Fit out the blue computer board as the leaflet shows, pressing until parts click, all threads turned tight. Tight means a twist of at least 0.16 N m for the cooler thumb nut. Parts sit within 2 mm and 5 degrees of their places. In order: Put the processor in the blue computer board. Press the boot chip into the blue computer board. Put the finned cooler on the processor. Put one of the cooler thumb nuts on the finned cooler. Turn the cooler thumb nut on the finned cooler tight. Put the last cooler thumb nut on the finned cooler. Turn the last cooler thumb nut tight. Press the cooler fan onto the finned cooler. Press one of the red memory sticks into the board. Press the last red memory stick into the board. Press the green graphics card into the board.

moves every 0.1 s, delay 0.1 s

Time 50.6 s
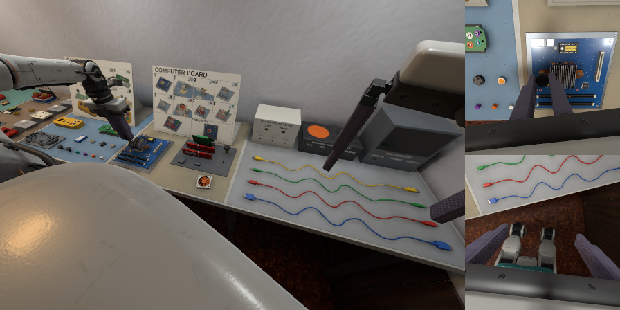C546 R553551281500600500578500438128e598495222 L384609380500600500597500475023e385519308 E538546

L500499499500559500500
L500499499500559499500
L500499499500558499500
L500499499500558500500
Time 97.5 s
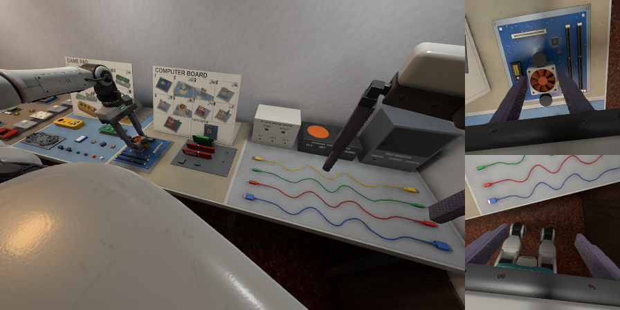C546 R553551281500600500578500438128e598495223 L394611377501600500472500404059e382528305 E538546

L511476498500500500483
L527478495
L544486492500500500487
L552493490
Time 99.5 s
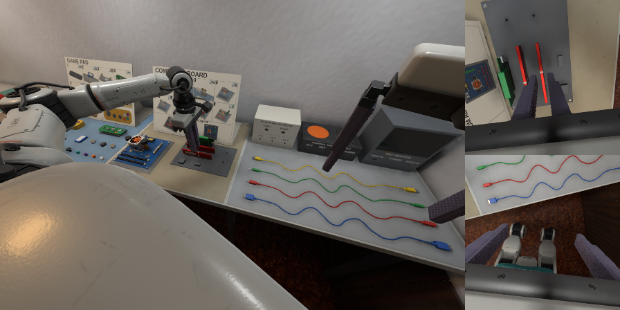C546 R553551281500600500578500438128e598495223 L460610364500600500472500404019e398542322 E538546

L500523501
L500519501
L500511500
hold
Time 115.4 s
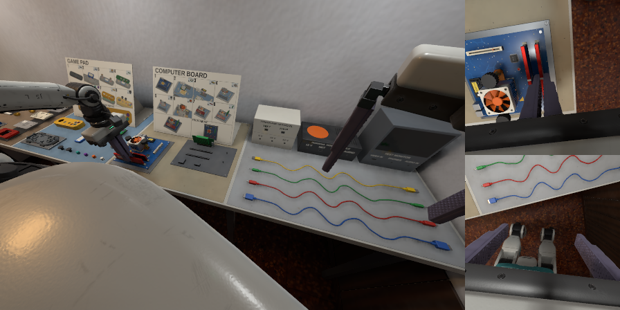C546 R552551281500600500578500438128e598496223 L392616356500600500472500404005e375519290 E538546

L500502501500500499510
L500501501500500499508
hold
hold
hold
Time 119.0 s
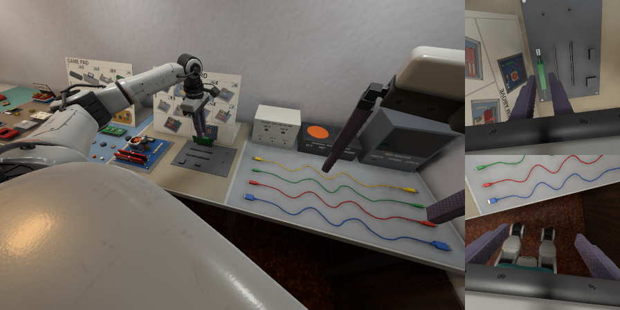C546 R553552281500600500578500438128e598496223 L465607382500600500471500404024e411547330 E538546

L499520501
L500512500
hold
hold
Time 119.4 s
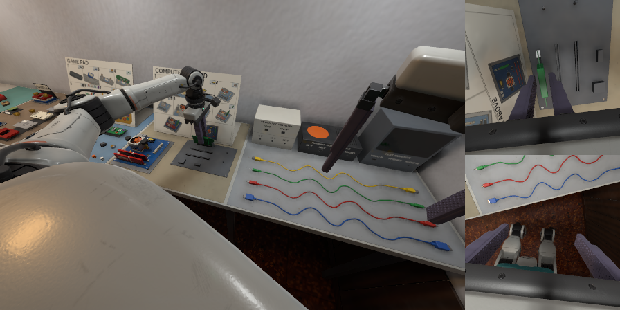C546 R553552281500600500578500438128e598496223 L465615383500600500471500404024e411550330 E538546

L500500500500499500475
L500500500
L500500500500500500500
hold
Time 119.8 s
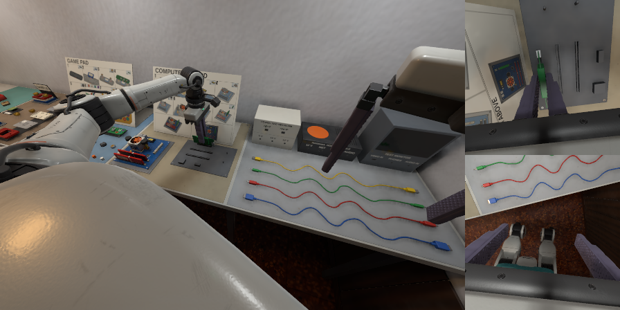C546 R553552281500600500578500438128e598496223 L465615383500600500472500404011e411550330 E538546

hold
hold
L499487499500496500500
L495475499500489500500
L479474496500475500500
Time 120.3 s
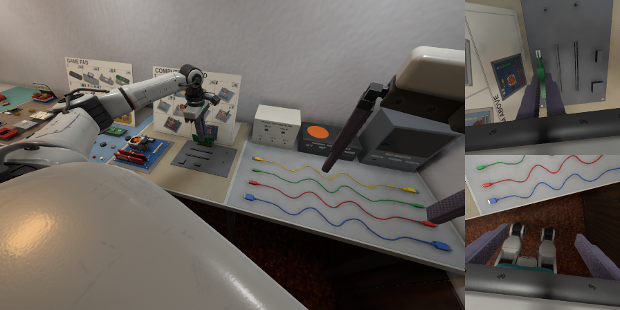C546 R553552281500600500578500438128e598496222 L464612382500600500475500403011e411549330 E538546

L462481493500464500500
L453489491499458499500
L449496491499456500500
L448499491500456500500
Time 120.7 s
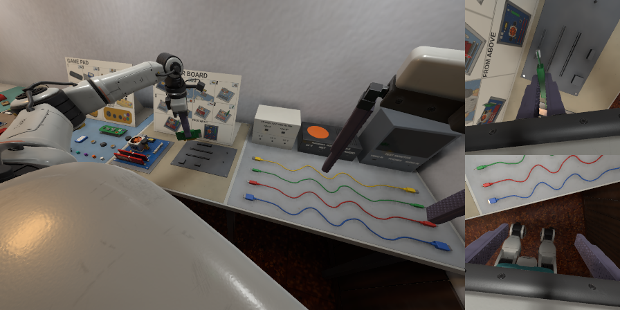C546 R553552281500600500578500438128e599496223 L448605380500600500530500405011e400543324 E538546

L448500490500456500500
L449501490499456500500
L452502491499459500500
L461504493500466501500
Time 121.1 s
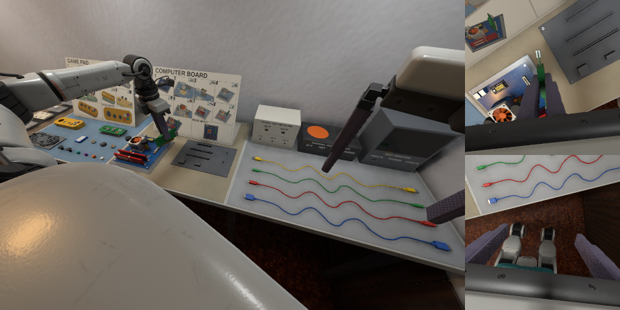C546 R553552281500600500578500438128e599496223 L425605376500600499582499443011e388534313 E538546

L473507495500475501500
L486508497500487500500
L495507499500496500500
hold
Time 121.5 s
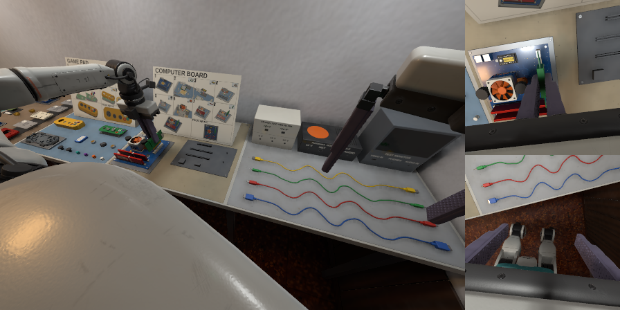C546 R553552281500600500578500438128e599496223 L415608374500600499596499471011e383528307 E538546

hold
hold
L501501500
L501503500501500500500
L500505500
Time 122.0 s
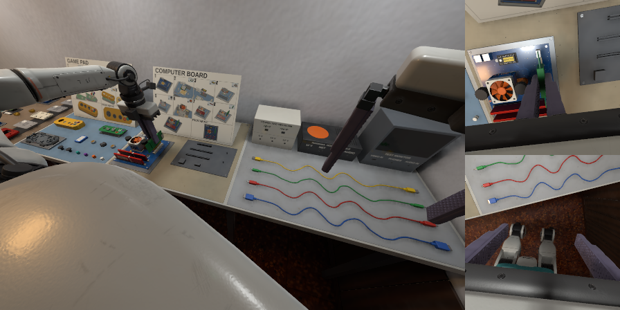C546 R553552281500600500578500438128e599496223 L415609374500600500596500471011e383528307 E538546

L500505500
L500505500
L500505500500499500500
L500506501
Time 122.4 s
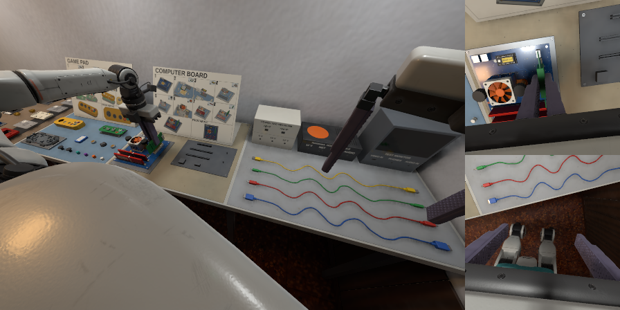C546 R553552281500600500578500438128e598496223 L415611374500600500596500471011e383528307 E538546

L500508501
L500510501
L500512501501500500500
L500514501
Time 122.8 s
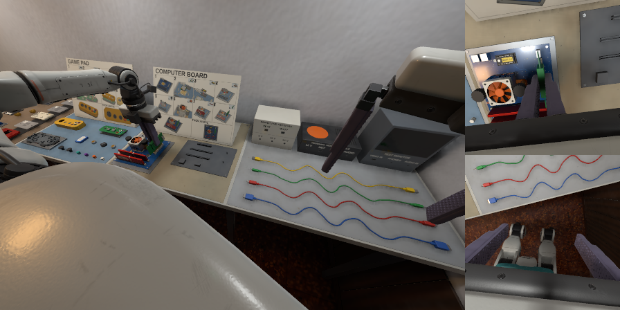C546 R552552281500600500579500438128e598496223 L415612374500600501596500472011e383529308 E538546

L500516501
L500518501
R499500503 L500519501
L500521501
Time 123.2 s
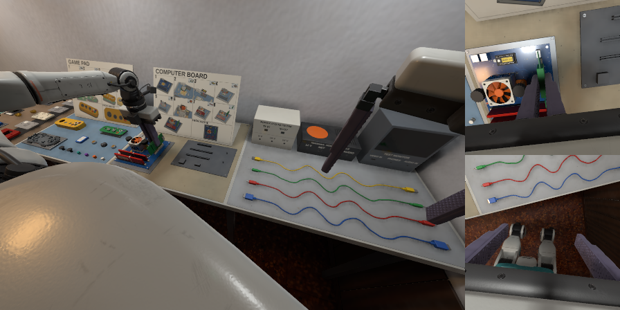C546 R552552281500600501578500438128e598496224 L415612375500600502596501472011e383528308 E538546

L500523501
L500524501
L499503503
L500503502
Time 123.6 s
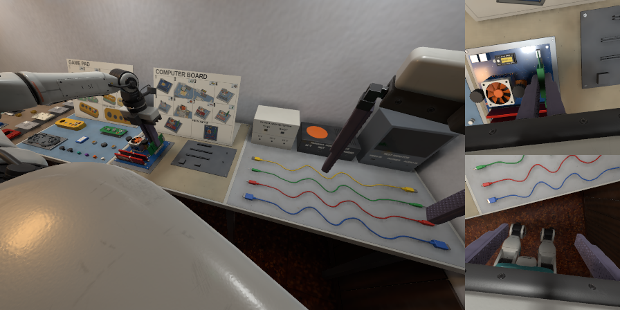C546 R552552281500600501578501438128e598496224 L415613375500600502596501473011e383528309 E538546

R499500502
hold
hold
hold
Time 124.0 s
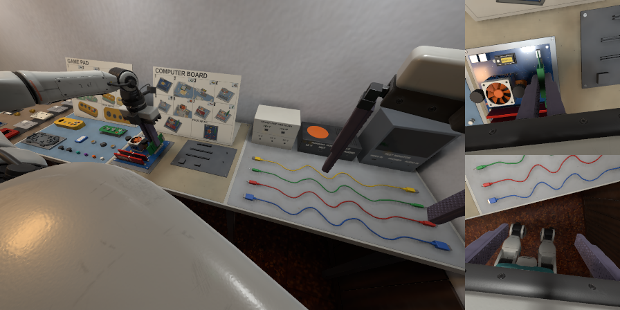C546 R552552281500600500578500438128e598496223 L415612374500600501596500472011e383528307 E538546

L501502501500500500513
hold
hold
hold
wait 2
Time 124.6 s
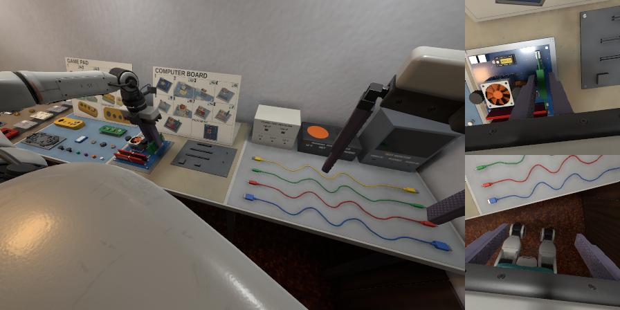C546 R552552281500600500578500438128e599496223 L415613374500600501596500472024e383528307 E538546

R500500500
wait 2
L500490499
L499479499500500500525
L499471499
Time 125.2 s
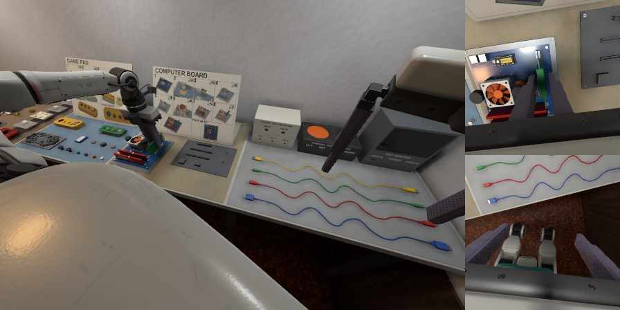C546 R553552281500600500578500438128e599496222 L415611374500600501596500472024e383528307 E538546

L497469497500500500540
L492470491500500500540
L489475484499500500522
L488482483
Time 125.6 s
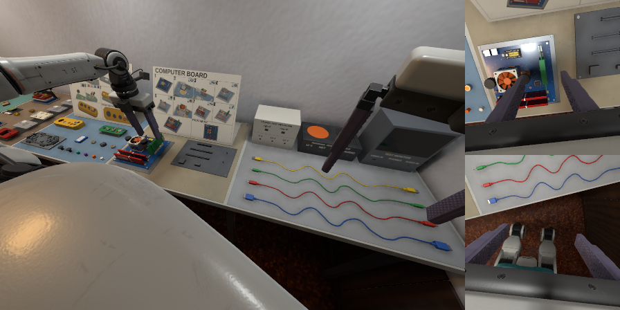C546 R553552281500600500578500438128e598496223 L413598372500600501596500472076e381524303 E538546

L489489486
L493496492
L498499498500500500500
hold
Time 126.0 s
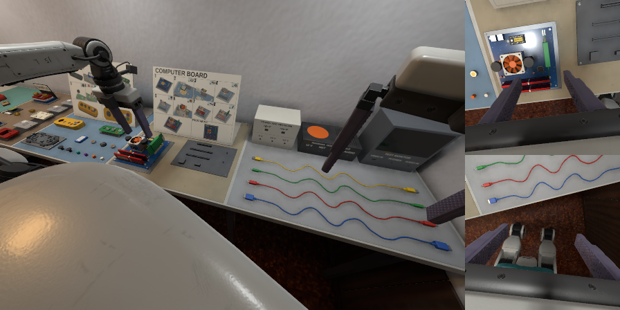C546 R553552281500600500578500438128e599496223 L409593366500600501596500473080e379519297 E538546

hold
hold
hold
hold
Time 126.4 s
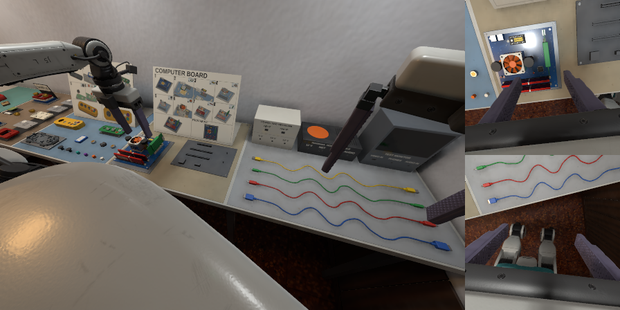C546 R552552281500600500579500438128e598496223 L409593366500600501596500472080e379519297 E538546

hold
hold
hold
hold
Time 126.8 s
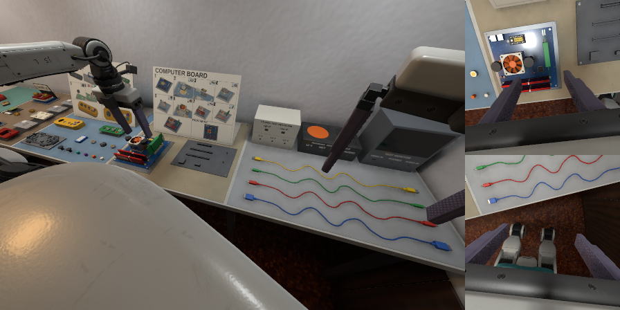C546 R553552281500600500578500438128e598496223 L409593366500600501596500472080e379519297 E538546

done
